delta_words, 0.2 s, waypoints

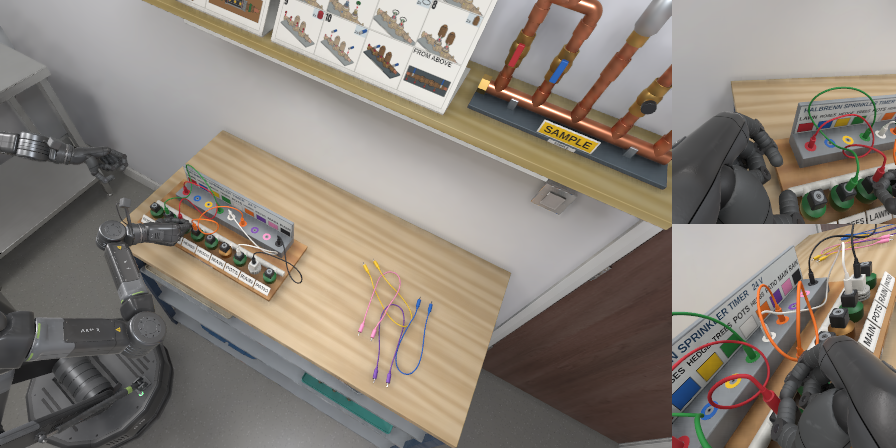R -390 1098 719, 22 57 79, 96 0 -28, 0, tips 17 41 102, 19 54 107, 6 44 68, -10 41 61, -21 40 55. L -572 990 799, 61 72 -33, -49 1 -87, 14, tips 17 -27 106, 17 -67 107, 6 -44 74, -10 -40 66, -21 -39 60. Base. Camera 2035, 9 83 56, 99 -10 0

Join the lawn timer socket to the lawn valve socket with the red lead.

R up 4 tipright 1 open 2t500492504i499507501m500500501r500498503l500500502 L away 2 tipaway 0 open 1t500500500i500500500m500500500r500500500l500500500 B500500500
